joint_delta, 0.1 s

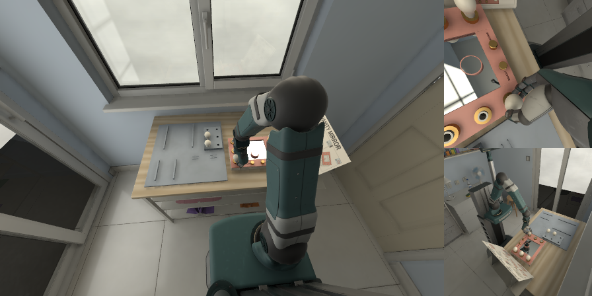R joints -6 23 126 31 165, 477 41 845, 56 22 -80, -74 -30 -60, 33, tips 15 23 124, 24 70 125, 6 71 125. Torso joints 583. Base. Head -5 52. Camera 15 167 1528, 61 -6 -79, -9 -100 0

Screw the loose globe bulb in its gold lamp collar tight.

R511501498501392499t501499500i500502500m500501500 B500500500
